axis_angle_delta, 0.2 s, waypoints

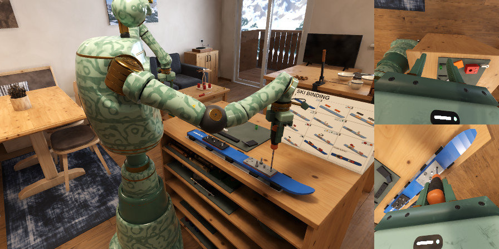R 575 -274 207, 0 1 -100, -1 -100 -1, 30. L 210 522 184, 0 0 -100, 94 34 0, 50. Base. Camera 141 -987 653, 11 89 -44, 99 -15 -4

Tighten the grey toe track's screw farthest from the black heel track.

right position: -0.1 0.0 0.1; rotation: 0.00 0.00 1.00 16.5; gripper: 2.1
left position: 0.0 0.0 0.0
